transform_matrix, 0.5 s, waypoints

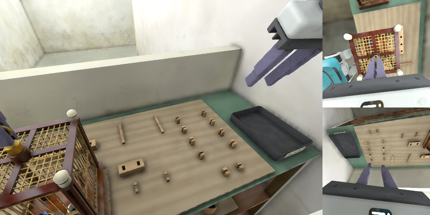R 343 -385 428, 47 -16 -87, 34 94 0, 39. L 469 163 356, 0 0 -100, 100 -9 0, 5. Base. Head -25 37. Camera 149 -37 589, 72 -34 -60, -42 -91 0
right matrix: -0.818 0.336 0.467 0.343 0.294 0.942 -0.163 -0.385 -0.494 0.004 -0.869 0.428; gripper: 0.039
left matrix: 0.093 0.996 0.001 0.469 0.996 -0.093 0.001 0.163 0.001 0.001 -1.000 0.356; gripper: 0.005
base: 0.000 0.000 0.000
head: -0.434 0.647

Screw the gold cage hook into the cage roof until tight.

left matrix: 0.093 0.996 0.001 0.469 0.996 -0.093 0.000 0.163 0.001 0.001 -1.000 0.357; gripper: 0.040
